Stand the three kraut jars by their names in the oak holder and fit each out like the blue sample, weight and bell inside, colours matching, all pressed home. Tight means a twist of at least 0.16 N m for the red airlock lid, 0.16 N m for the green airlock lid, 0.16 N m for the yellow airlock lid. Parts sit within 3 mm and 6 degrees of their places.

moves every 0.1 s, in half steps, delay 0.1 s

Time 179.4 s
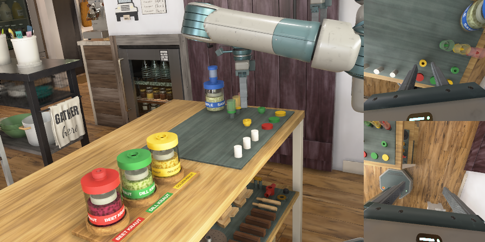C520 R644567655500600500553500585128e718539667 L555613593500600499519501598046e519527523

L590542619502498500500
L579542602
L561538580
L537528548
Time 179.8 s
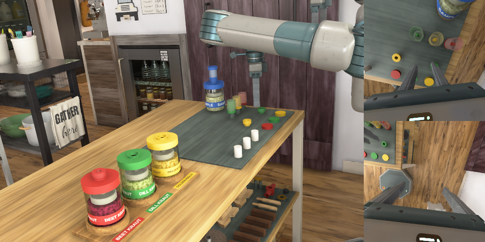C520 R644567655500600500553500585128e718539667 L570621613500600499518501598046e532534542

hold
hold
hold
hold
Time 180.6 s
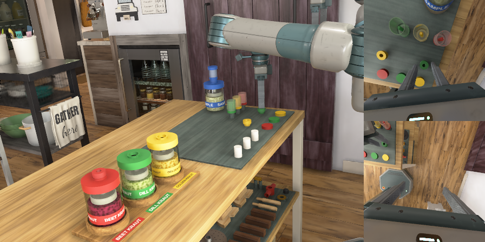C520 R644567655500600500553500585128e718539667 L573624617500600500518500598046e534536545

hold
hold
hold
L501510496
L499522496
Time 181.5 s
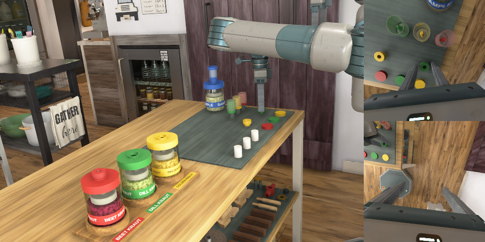C520 R644567655500600500553500585128e718539667 L573628617500600500518500598046e534539545

hold
hold
hold
L501494496
L499468496e499480496
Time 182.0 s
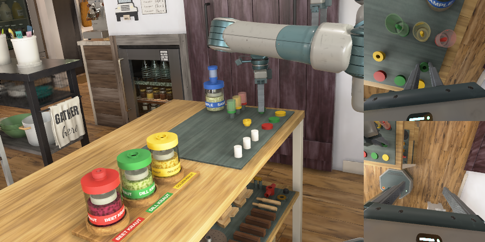C520 R644567655500600500553500585128e718539667 L573628617500600499517501599028e534539545

L496436491e496458489
L486396481e487436475
L475372464e476422456
L459366442e462418435
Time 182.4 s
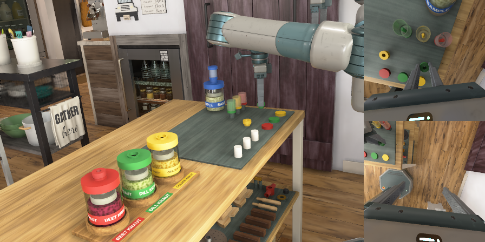C520 R644567655500600500553500585128e718539667 L572617615500600500517500599028e531529541

L445376421e452426417
L428398402e441440398
L419418387e436452383
L411440377498498500500e435464370
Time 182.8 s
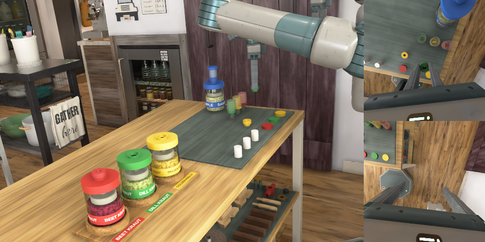C520 R644567655500600500553500585128e718539667 L562597603500600500517500599028e522517524

L408458373e438476365
L404474370e441490359
L403484368e447502358
L403490368498498500500e455508354
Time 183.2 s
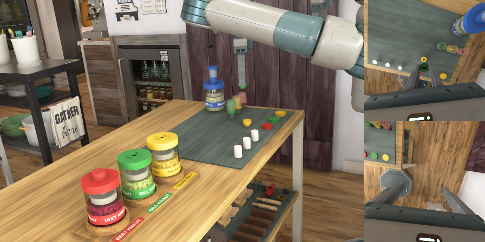C520 R644567655500600500553500585128e718539667 L546590582500600501516499599028e512514500

L403494368e463512353
L403496368e471514351
L403496368e481518355
L403496368e489520353
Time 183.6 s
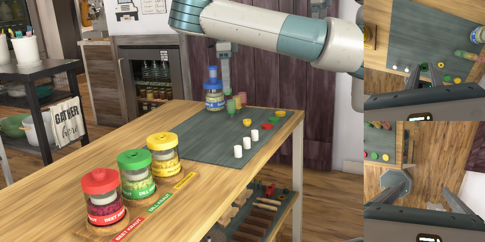C520 R644567655500600500553500585128e718539667 L529589560500600500516500599028e506516474

L403496368e499520357
L403496368500498500500
L405496368
L405496368
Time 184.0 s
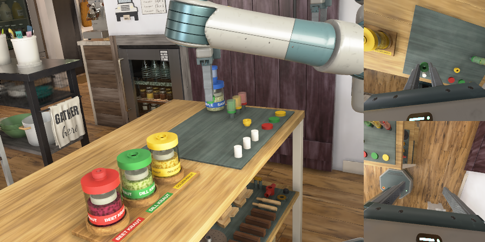C520 R644567655500600500553500585128e718539667 L513589538500600501515499599028e507521449

L405496368498498502500e524526382
L403496368e528524392
L403494368e530524402
L403496368e533524407
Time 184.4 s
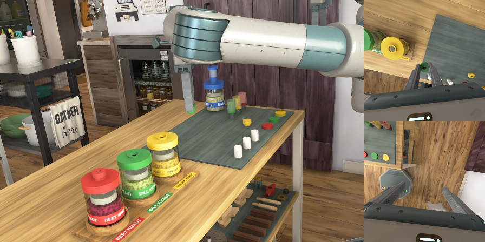C520 R644567655500600500553500585128e718539667 L496588516500600500514500599028e511525429

L403496368500498502500
L402498370
L402502370
L404506370
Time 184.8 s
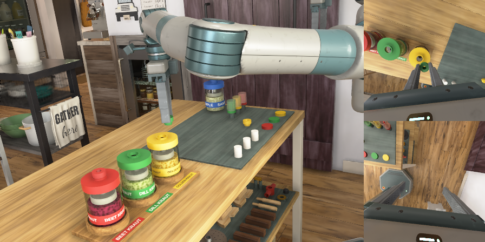C520 R644567655500600500553500585128e718539667 L479588493500600501513499599028e517530416

L407512375498498502500e523520458
L422522392e516514471
L439530418
L463524452
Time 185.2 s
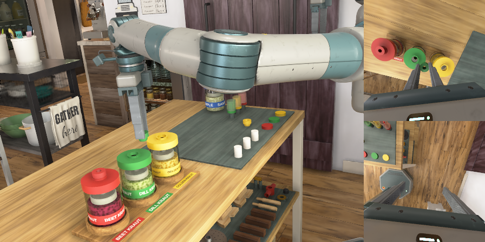C520 R644567655500600500553500585128e718539667 L465591473501600501513499599028e520533409

hold
L497502493
hold
hold
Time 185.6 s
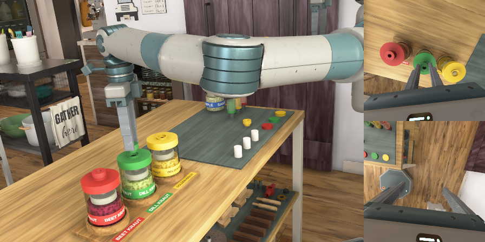C520 R644567655500600500553500585128e718539667 L461593469500600500513500599028e521534409

hold
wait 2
L502498502
hold
hold
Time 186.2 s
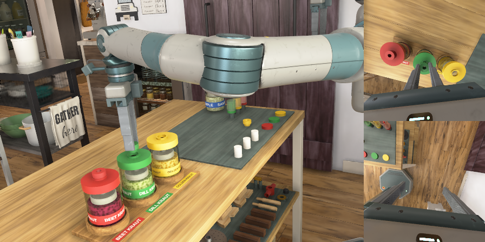C520 R644567655500600500553500585128e718539667 L461593469500600500513500599028e521534409

hold
L502500498
L502504498
L502510498
L502514500
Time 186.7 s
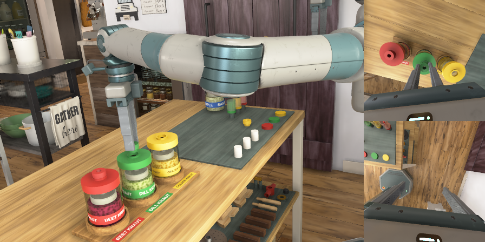C520 R644567655500600500553500585128e718539667 L461594469500600500513500599028e521534409

L502516500
L502516500
L500520498
L501528496
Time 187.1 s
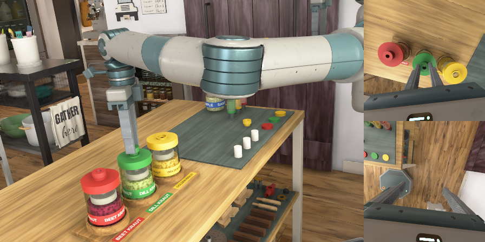C520 R644567655500600500553500585128e718539667 L461596469499600500513501599028e521535409

L499532496
L499536494
L499538494500500498500
L499534494
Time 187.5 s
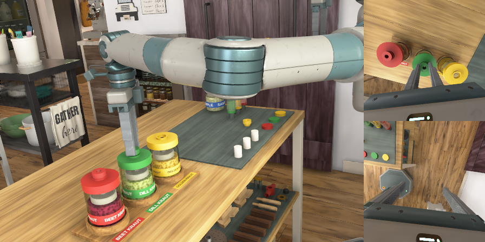C520 R644567655500600500553500585128e718539667 L461598469499600500513500599028e521536409

L499532494
L499530494
L501518496
L502506498
L502502498
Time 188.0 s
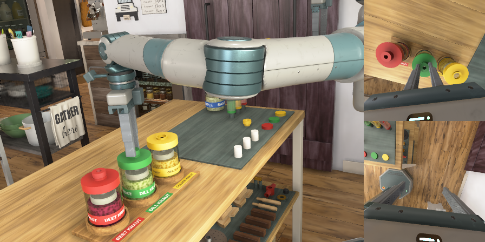C520 R644567655500600500553500585128e718539667 L461598469499600500513500599028e521536409

hold
hold
hold
hold
